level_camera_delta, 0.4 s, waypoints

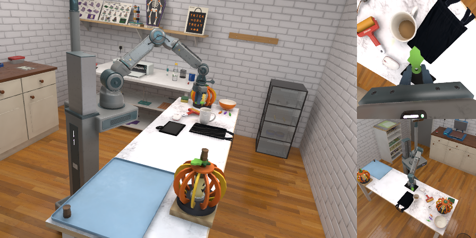R 189 548 1675, -4 100 3, 45 4 -89, 25. Base. Camera 738, 4 38 92, 99 -11 0

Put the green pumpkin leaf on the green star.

R500500500500500500476 B619503534
